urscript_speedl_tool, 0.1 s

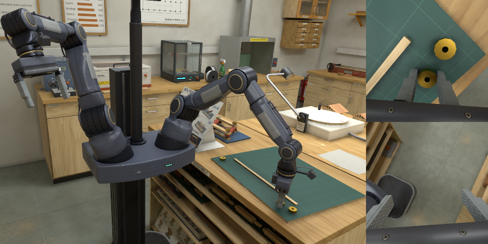R -382 235 825, 36 91 -20, -48 0 -88, 110. L 408 650 964, 0 100 0, -47 0 -88, 30. Base. Camera 675, 1 33 94, 100 -4 0

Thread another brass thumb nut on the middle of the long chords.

speedl(in_tool([0.000, 0.000, 0.000, 0.00, 0.00, 0.00]), a=5) # right
rq_move(0) # right
speedl(in_tool([0.000, 0.000, 0.000, 0.00, 0.00, 0.00]), a=5) # left
rq_move(221) # left
set_base([0.000, 0.000, 0.00])
